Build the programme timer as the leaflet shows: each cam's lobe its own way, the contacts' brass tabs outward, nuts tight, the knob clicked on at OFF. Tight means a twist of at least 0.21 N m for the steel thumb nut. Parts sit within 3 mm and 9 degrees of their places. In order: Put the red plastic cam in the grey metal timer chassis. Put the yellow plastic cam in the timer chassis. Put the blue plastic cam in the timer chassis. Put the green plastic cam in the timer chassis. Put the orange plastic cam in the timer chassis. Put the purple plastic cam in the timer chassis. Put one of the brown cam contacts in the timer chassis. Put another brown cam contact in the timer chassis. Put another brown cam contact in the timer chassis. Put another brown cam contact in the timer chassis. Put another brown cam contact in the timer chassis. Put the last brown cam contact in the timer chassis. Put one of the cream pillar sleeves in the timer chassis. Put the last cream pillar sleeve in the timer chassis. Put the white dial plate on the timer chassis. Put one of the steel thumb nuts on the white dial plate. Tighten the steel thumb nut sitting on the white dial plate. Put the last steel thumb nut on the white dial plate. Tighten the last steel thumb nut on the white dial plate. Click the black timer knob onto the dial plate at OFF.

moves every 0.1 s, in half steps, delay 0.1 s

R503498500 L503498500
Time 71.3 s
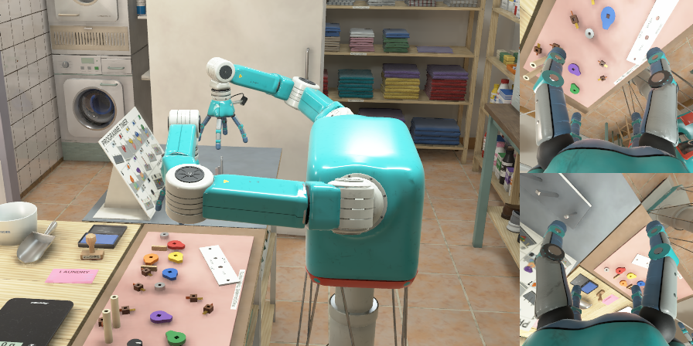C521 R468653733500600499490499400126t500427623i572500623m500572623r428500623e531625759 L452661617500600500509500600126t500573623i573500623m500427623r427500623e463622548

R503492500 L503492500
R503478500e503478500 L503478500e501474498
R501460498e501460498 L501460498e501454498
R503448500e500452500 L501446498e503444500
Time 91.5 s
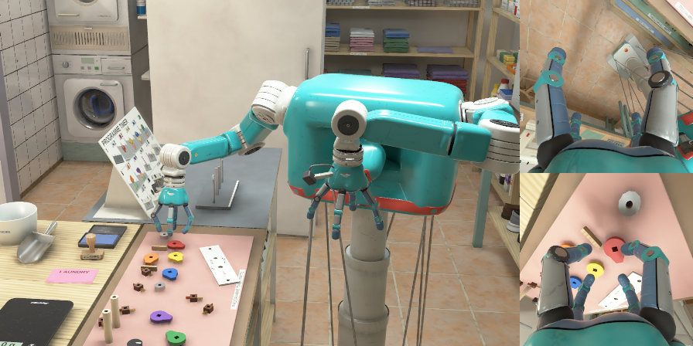C521 R433706682495599484600506503057t500465623i535500623m500535623r465500623e487656743 L541641557500600500406500535126t500573623i573500623m500427623r427500623e612598549

R504498514529452496500
R502500510518472497500
hold
R502498501
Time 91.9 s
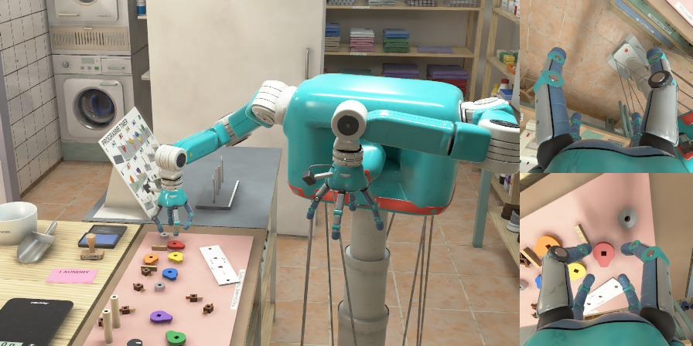C521 R434706685499600500595501531057t500465623i535500623m500535623r465500623e477649744 L541641557500600500406500535126t500573623i573500623m500427623r427500623e612598549

R502498501500500500500
hold
R500498500
R500498500
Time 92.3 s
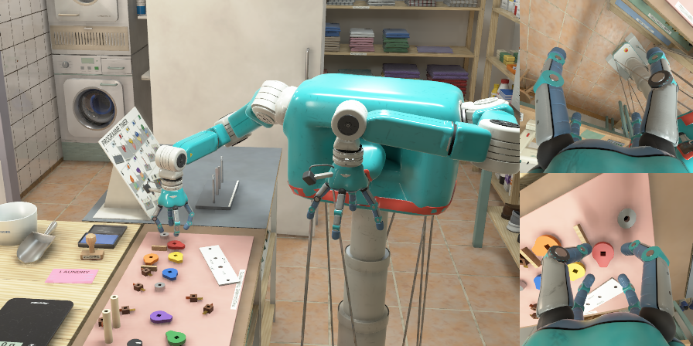C521 R434706685499600500595501532057t500465623i535500623m500535623r465500623e477649744 L541641557500600500406500535126t500573623i573500623m500427623r427500623e612598549

hold
hold
R500514494t500502500i498500500m500498500r502500500
R501534490498500499500t500506499i492500499m500492499r508500499
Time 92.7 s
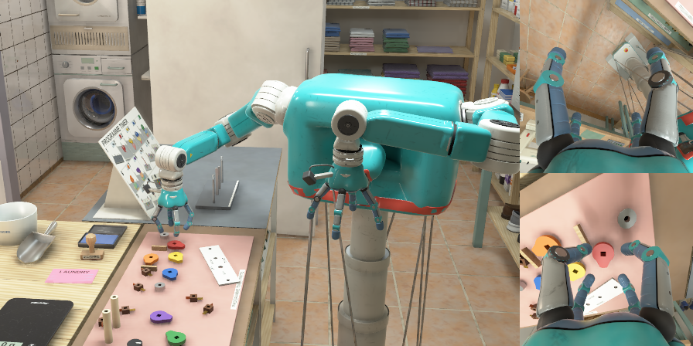C521 R434707685499600500595501531057t500465623i535500623m500535623r465500623e477649744 L541641557500600500406500535126t500573623i573500623m500427623r427500623e612598549

R501542490t500501500i498500500m500498500r502500500e506528484
R501540496t500505499i493500499m500493499r507500499
R501530498t500500501i501500500m500501500r499500500
R500520500
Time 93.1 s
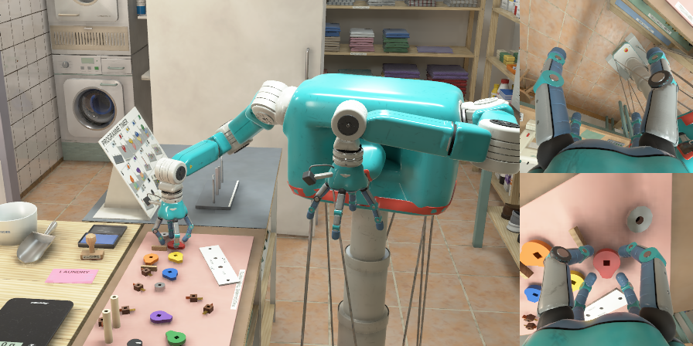C521 R434716683500600500595500531047t500469623i530500623m500530623r470500623e477654741 L541641557500600500406500535126t500573623i573500623m500427623r427500623e612598549

R501510498
R501502498t500504500i497500500m500497500r503500500
Rt500505500
Rt500505500
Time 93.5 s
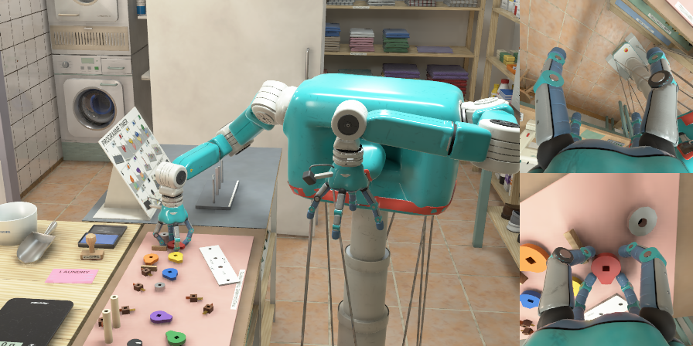C521 R434718683500600500595500531047t500470623i531500623m500531623r469500623e478655740 L541641558500600500406500535126t500573623i573500623m500427623r427500623e612598549

Rt500503500i496500501m500496501r504500501
Ri496500501r504500501
Rt500502499i499500500m500499500r501500500
R500498500t500506498i495500498m500494498r505500498
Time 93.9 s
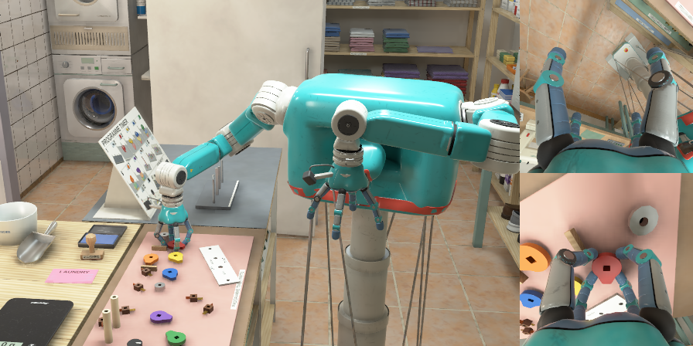C521 R434718683500600500595500531040t500475623i527500623m500528624r473500624e478655740 L541641557500600500406500535126t500573623i573500623m500427623r427500623e612598549

Rt500508497i492500496m500490496r509500496
hold
hold
Ri494500498
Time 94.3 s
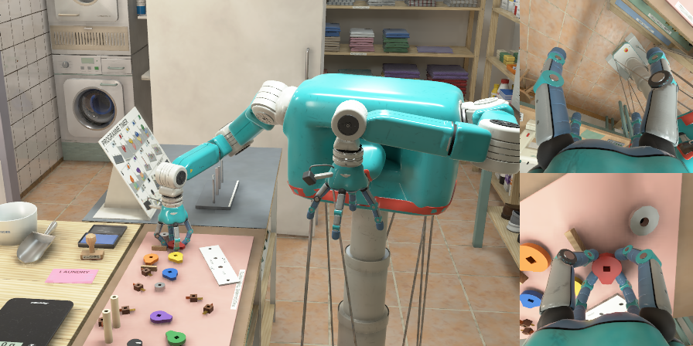C521 R434718683500600500595500531037t500476623i525500622m500527623r474500623e478655740 L541641557500600500406500535126t500573623i573500623m500427623r427500623e612598549

R500494500
R500492500
R500486503
R500478503
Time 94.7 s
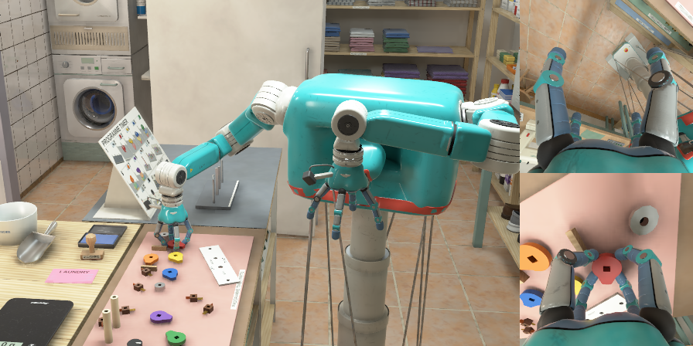C521 R434718683500600499595500531037t500476623i525500622m500527623r474500623e478655740 L541641557500600500406500535126t500573623i573500623m500427623r427500623e612598549

R502466504
R503450508501500498500
R508426525501496498500
R512410547500492500500
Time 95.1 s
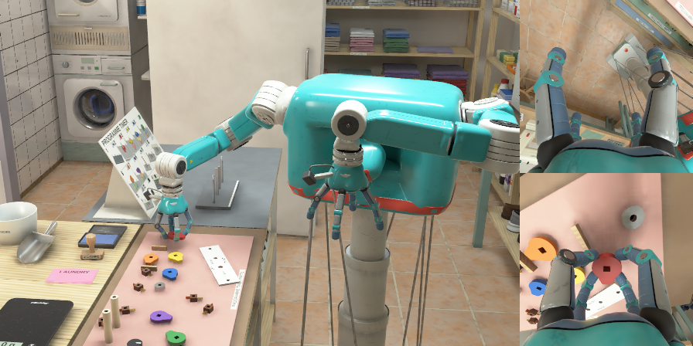C521 R434711684500600500595500531037t500476623i525500622m500527623r474500623e477652742 L541641557500600500406500535126t500573623i573500623m500427623r427500623e612598550

R519414574500490500500e552450547
R524428595500488500500e584474540
R528448608500486500500e603492530
R527462616502486501500e609504517
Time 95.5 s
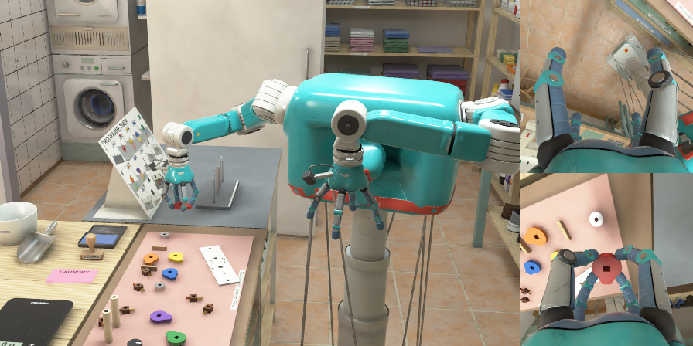C521 R439692701500600499592500540037t500476623i525500622m500527623r474500623e488642751 L541641557500600500406500535126t500573623i573500623m500427623r427500623e612598550

R529472620502486501500e605512503
R531482621501484498500e592502500
R531488621501484498500e580502495
R529490623503484500500e569512488
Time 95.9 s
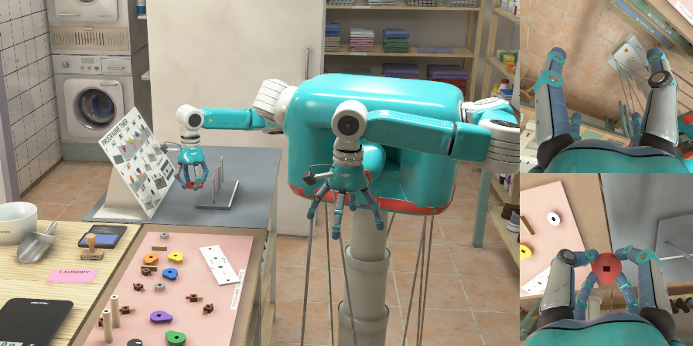C521 R445688724500600499588500548037t500476623i525500622m500527623r474500623e510643753 L542641557500600500406500535126t500573623i573500623m500427623r427500623e612598549

R529492623502486501500e554510486
R531492621500486500500e540502490
R531490621503486500500i495500499m500490496e528496495
R529490620503488500500e517494499
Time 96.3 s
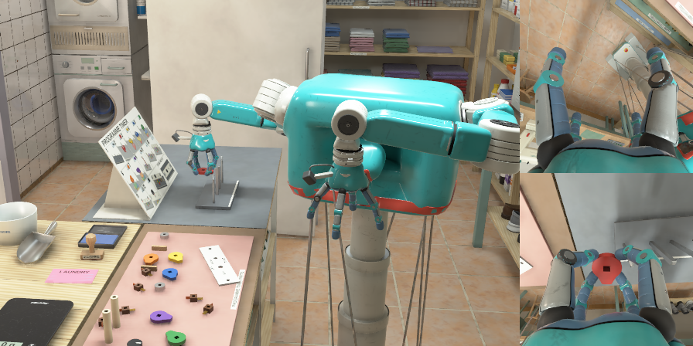C521 R452686754500600499581501558037t500476623i525500622m500527623r474500623e523645751 L541641557500600500406500535126t500573623i573500623m500427623r427500623e612598550

R527492607501492498500e507488504
R523494590500494500500t500505498i495501499m500491497r507501498e505482507
R515498565502496501500t500506498i494501498m500490496r508501497e502484507
R510502540t500504499i497500499m500493498r504501499e500494503
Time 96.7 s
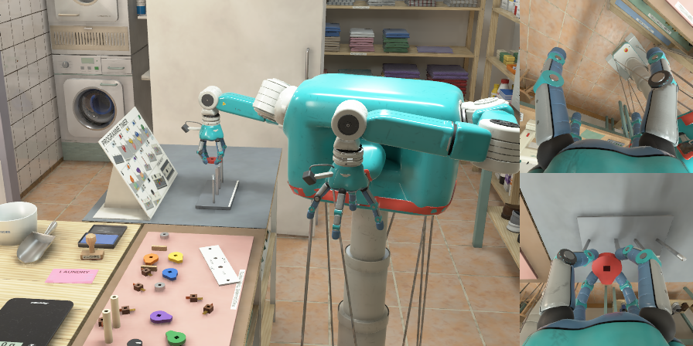C521 R458685776500600499578501563038t500476623i526500623m500527622r474500622e525642752 L541641557500600500406500535126t500573623i573500623m500427623r427500623e612598549

R506502521e497508497
R502502507e494514495
Re494514495
hold
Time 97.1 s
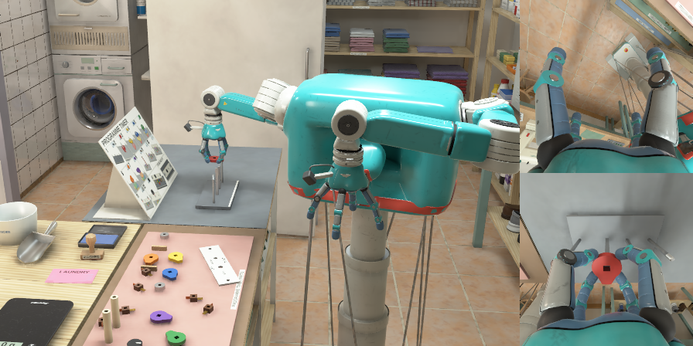C521 R459686779500600500578501563038t500476623i526500623m500527623r474500623e525643751 L541641557500600500406500535126t500573623i573500623m500427623r427500623e612598550

hold
Re497506497
hold
hold
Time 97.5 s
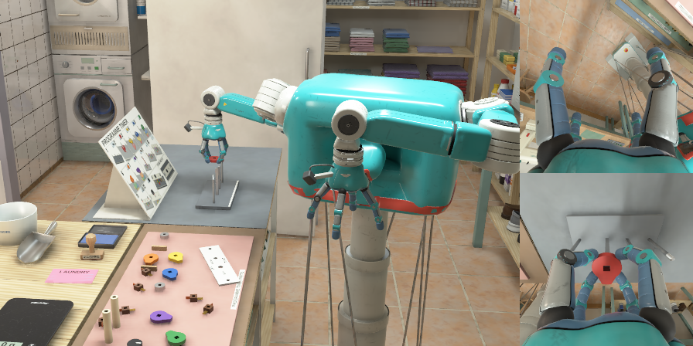C521 R459686779500600500578501563038t500476623i526500623m500527623r474500623e525644751 L542641557500600500406500535126t500573623i573500623m500427623r427500623e612598550

R500498500
hold
hold
hold
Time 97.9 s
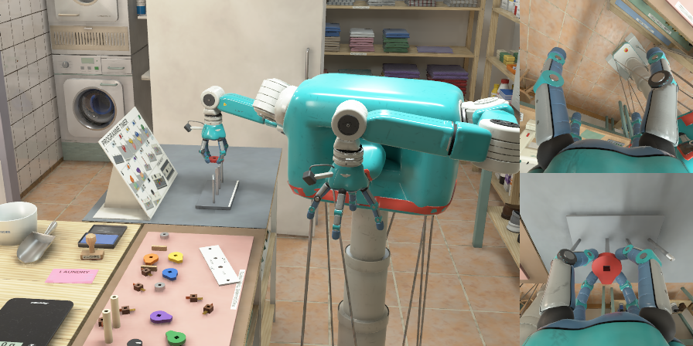C521 R459686779500600500578501563038t500476623i526500623m500527623r474500623e524645751 L542641557500600500406500535126t500573623i573500623m500427623r427500623e612598549

hold
hold
hold
hold
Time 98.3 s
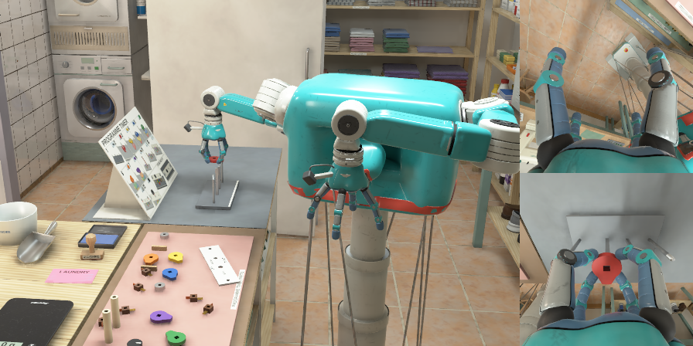C521 R459686779500600500578501563038t500476623i526500623m500527623r474500623e524645751 L542641557500600500406500535126t500573623i573500623m500427623r427500623e612598549

hold
R507512501498498499500
R514524502497498500500
R511522502497500500500
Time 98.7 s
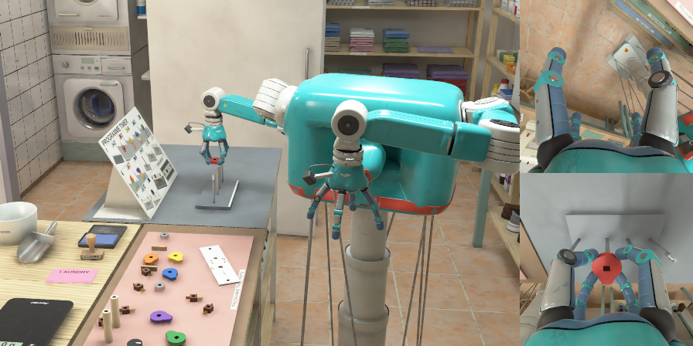C521 R460688779500600499577501564038t500476623i526500623m500527623r474500623e525645750 L541641557500600500406500535126t500573623i573500623m500427623r427500623e612598549

R504514501
R500510500
R500512500
R500530500
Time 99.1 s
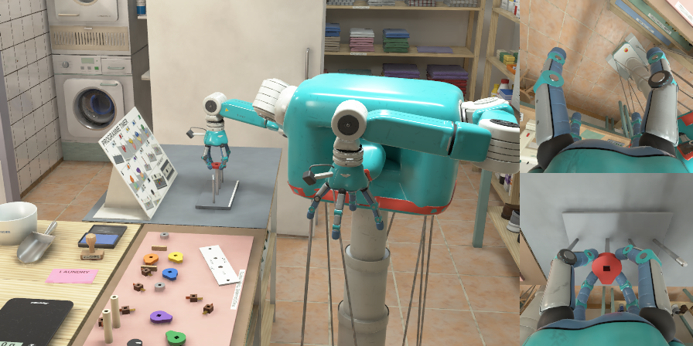C521 R461692780500600498577501564038t500476623i526500623m500527623r474500623e526646749 L541641557500600500406500535126t500573623i573500623m500427623r427500623e612598549

R500550500
R500568500e494534482
R500576500e491536479
R500560500e492526485
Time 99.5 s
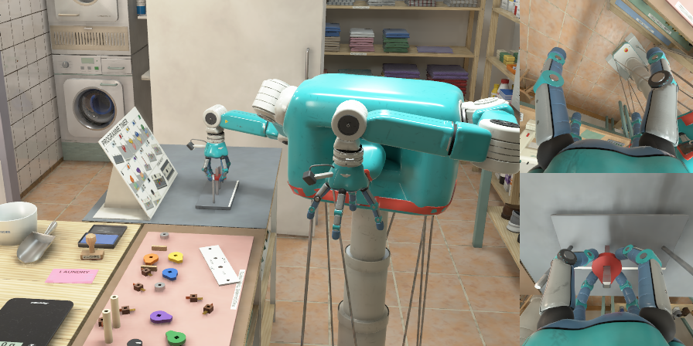C521 R461705779500600498577501564038t500476623i526500623m500527623r474500623e525651747 L542641557500600500406500535126t500573623i573500623m500427623r427500623e612598550

R500536500t500505498r506500498
R500516500r505500498
hold
hold
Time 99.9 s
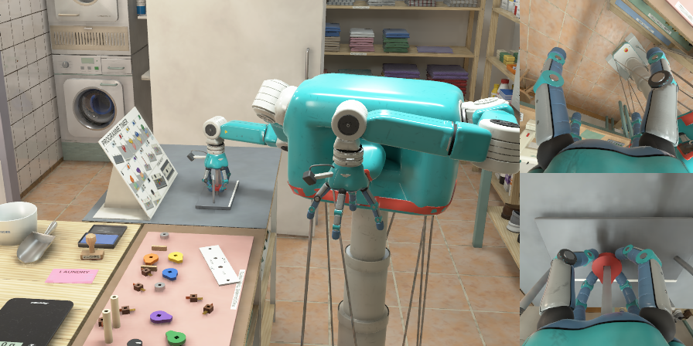C521 R461712780500600498577501564038t500476623i526500623m500527623r474500622e524655745 L542641557500600500406500535126t500573623i573500623m500427623r427500623e612598550

hold
Rt500502499i498500500m500496499r503500499
Rt500500501i499500500m500499500r500500501
Rt500498500i502500500m500501500r498500500
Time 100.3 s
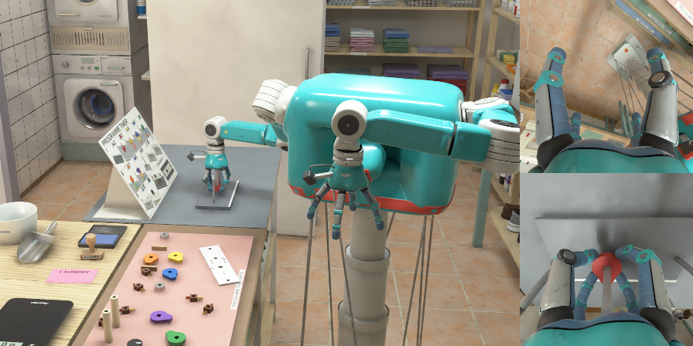C521 R461712780500600498577501564039t500475623i526500623m500527623r474500622e524655745 L542641557500600500406500535126t500573623i573500623m500427623r427500623e612598550

Rt500497500i503500500m500503500r497500500
Rt500496500i504500500m500504500r496500500
Rt500493500i506500500m500506500r494500500
Rm500504500r496500500
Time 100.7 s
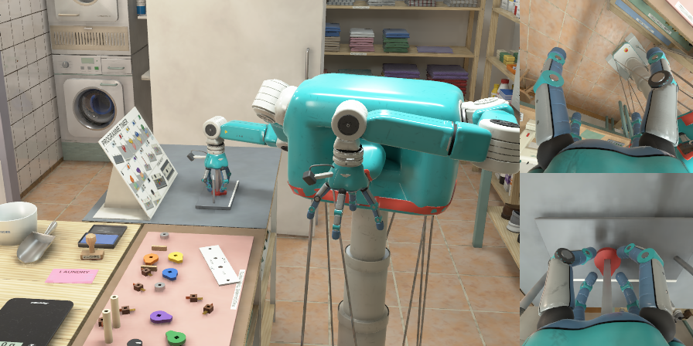C521 R461712780500600498577501564045t500472623i529500623m500531623r470500623e524655745 L542641557500600500406500535126t500573623i573500623m500427623r427500623e612598550

Rm500502500r497500500
Ri502500500
Rt500499500
R500482500
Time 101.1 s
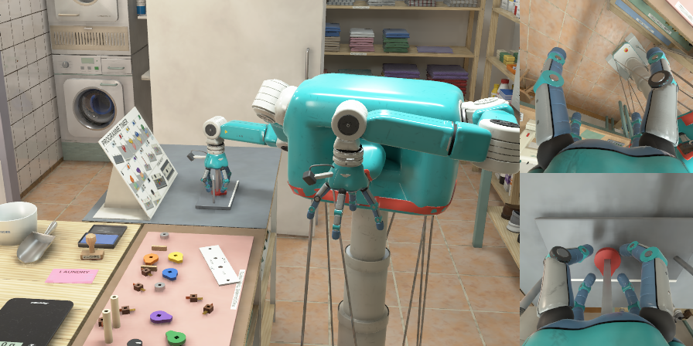C521 R461712780500600498577501564053t500467623i533500623m500534623r467500623e524655745 L542641557500600500406500535126t500573623i573500623m500427623r427500623e612598550

R500456500
R502422501
R502394501e509464521
R498394480500498500500t500498500i502500500m500502500r498500500
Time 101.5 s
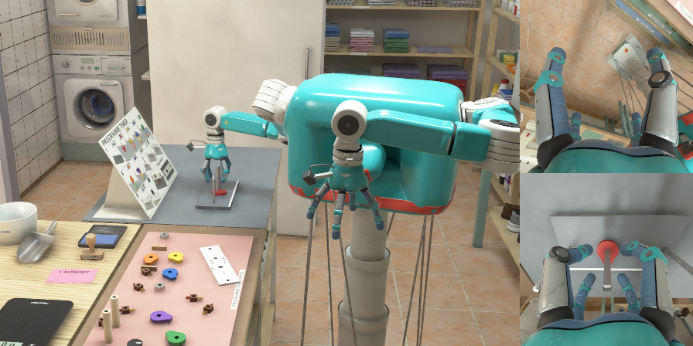C521 R461700780500600498577501564054t500466623i533500623m500534623r467500623e525651747 L542641557500600500406500535126t500573623i573500623m500427623r427500623e612598550

R488418443500494500500
R482450411500490500500t500499500
R476480390498486499500e493522489
R474498380498484499500e485534484
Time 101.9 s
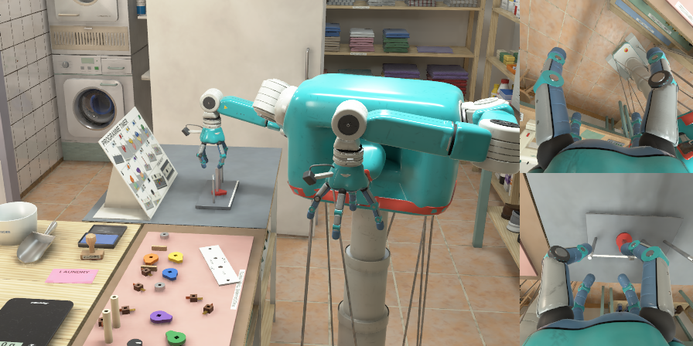C521 R458685765500600499573501568057t500465623i535500623m500535623r465500623e527647749 L542641557500600500406500535126t500573623i573500623m500427623r427500623e612598550

R473506377499482502500e479536485
R475508379499482502500e470536485
R475508379500480500500e461532487
R472508379500480500500e452510501
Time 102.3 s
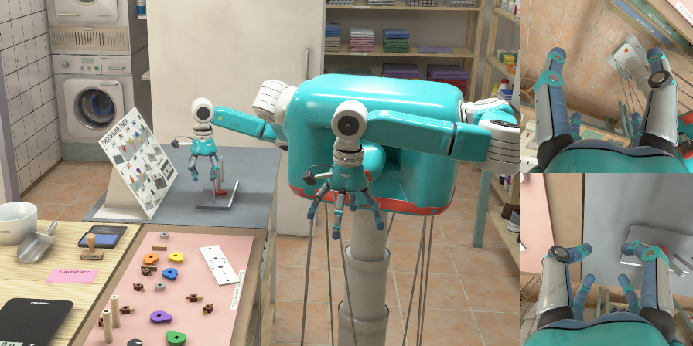C521 R452687739500600499564501577057t500465623i535500623m500535623r465500623e522654745 L542641557500600500406500535126t500573623i573500623m500427623r427500623e612598550

R472508379498480499500e441498510
R475508379497478500500e429492513
R475508379499478502500e414490511
R476508380500480500500e400488504
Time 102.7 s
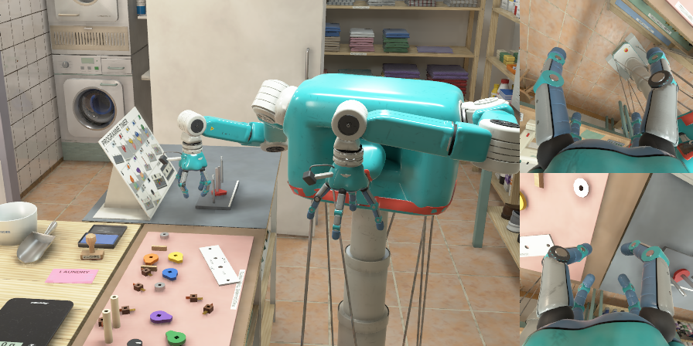C521 R446690712500600499550501587057t500465623i535500623m500535623r465500623e509655747 L542641557500600500406500535126t500573623i573500623m500427623r427500623e612598550

R475508381498480499500e384476498
R475510381498480499500e371470487
R476514380500482500500e372486465
R478524384500484500500e381492448
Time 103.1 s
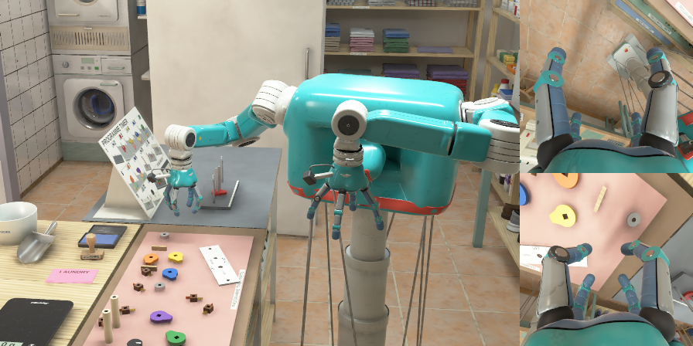C521 R441693686500600501537499593057t500465623i535500623m500535623r465500623e484651746 L542641557500600500406500535126t500573623i573500623m500427623r427500623e612598550

R480538394497484500500e406506438
R485548419497488500500
R493550452499492502500
R498538480500494500500
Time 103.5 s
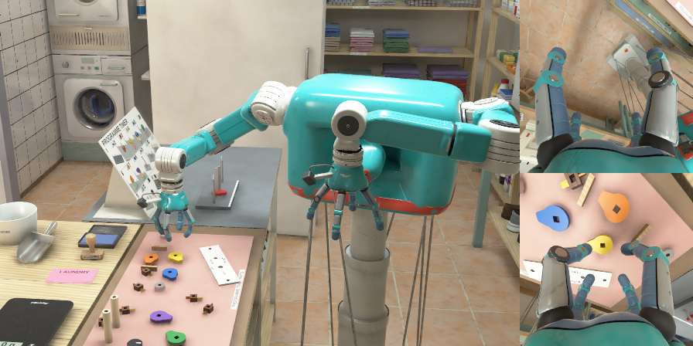C521 R437702665500600500527500596057t500465623i535500623m500535623r465500623e463652733 L541641557500600500406500535126t500573623i573500623m500427623r427500623e612598550

R500518494
hold
hold
R500498503
hold
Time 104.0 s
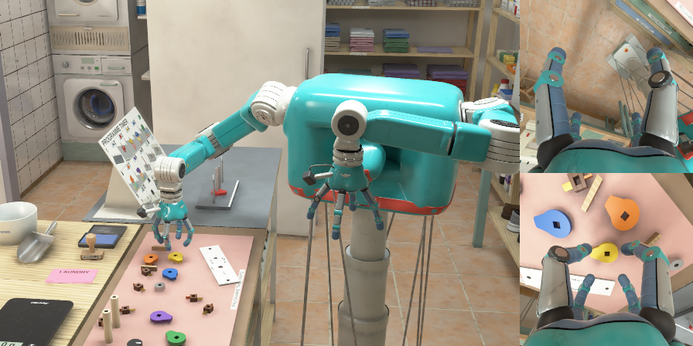C521 R436706663500600501525499597057t500465623i535500623m500535623r465500623e462655730 L541641557500600500406500535126t500573623i573500623m500427623r427500623e612598550

hold
hold
R503526503499502502500
R506554505
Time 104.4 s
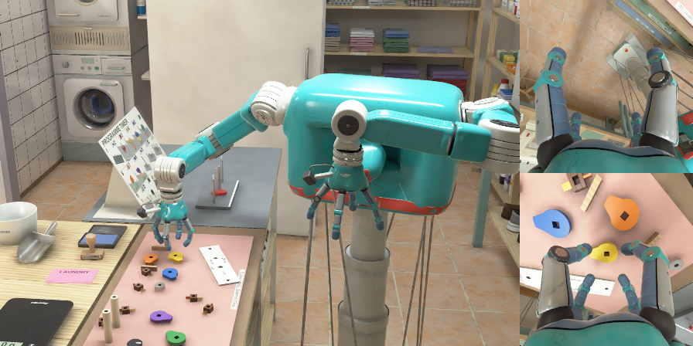C521 R436707663500600500525500597057t500465623i535500623m500535623r465500623e463655731 L541641557500600500406500535126t500573623i573500623m500427623r427500623e612598550

R505554507
R502538504
R500518500
R500504500t500505500i496500500m500496500r504500500
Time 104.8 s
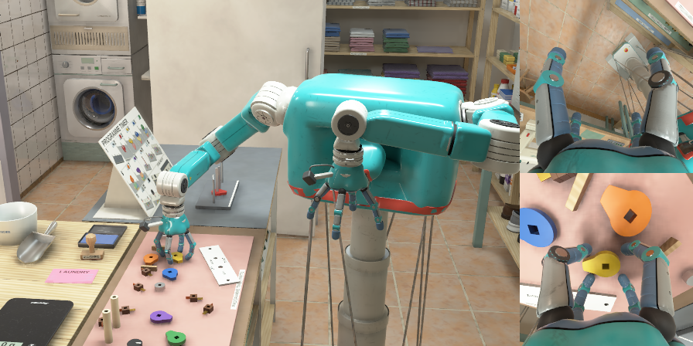C521 R437718664500600500526500597057t500465623i535500623m500535623r465500623e466658730 L541641557500600500406500535126t500573623i573500623m500427623r427500623e612598550

R500498500t500511500i489500500m500489500r511500500
Rt500504499i495500499m500494499r505500499
Rt500507497i489500497m500488497r511500497
Rt500507498i489500497m500488497r511500497
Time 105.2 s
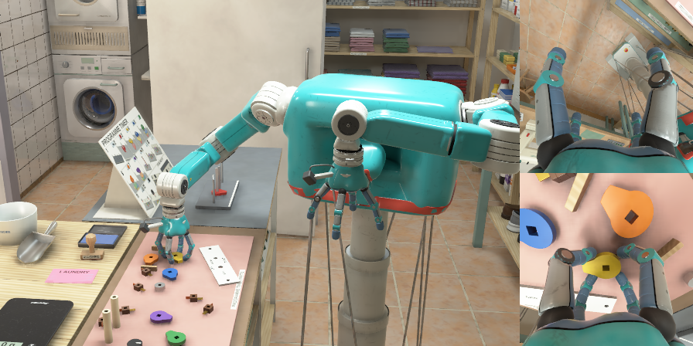C521 R437719664500600500526500597044t500472623i528500623m500529623r472500623e466658730 L542641557500600500406500535126t500573623i573500623m500427623r427500623e612598550

hold
Rt500506499m500492498r508500498
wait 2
R502494501
R502492501
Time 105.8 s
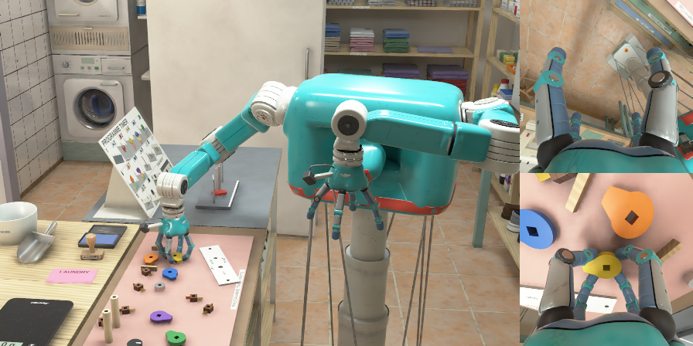C521 R437718664500600500526500597038t500474623i526500622m500526622r474500622e466658730 L541641557500600500406500535126t500573623i573500623m500427623r427500623e612598550

R500486500
R499478502
R499462504
R501444511500502500500e498484514
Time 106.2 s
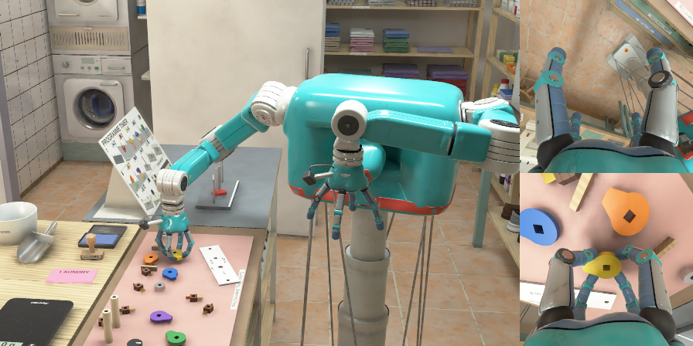C521 R437715664500600500526500597038t500474623i526500622m500526622r474500622e465657731 L541641557500600500406500535126t500573623i573500623m500427623r427500623e612598550

R505422534498508499500e511472530
R509410560500512500500e527456552
R515420587500516500500e552450565
R520438606501518498500e577450573
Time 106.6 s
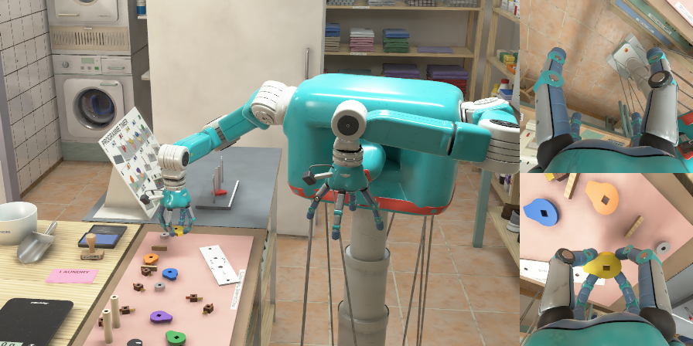C521 R438699673499600499532501595038t500474623i526500622m500526622r474500622e468651738 L541641557500600500406500535126t500573623i573500623m500427623r427500623e612598550

R523456617501520498500e598452570
R525468621500520500500e614460558
R525478621500522500500e625488536
R525486621500522500500e627516511
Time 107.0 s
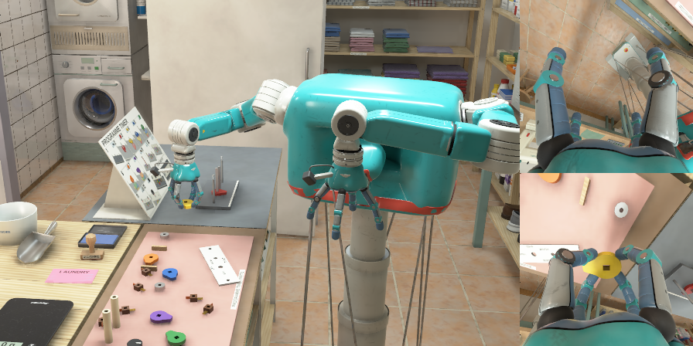C521 R443690699500600499546501589038t500474623i526500622m500526622r474500622e488641752 L541641557500600500406500535126t500573623i573500623m500427623r427500623e612598550

R525490624503522500500e619528494
R527492626503522500500e601516489
R527492626503522500500e584512485
R527492626501522498500e567506486
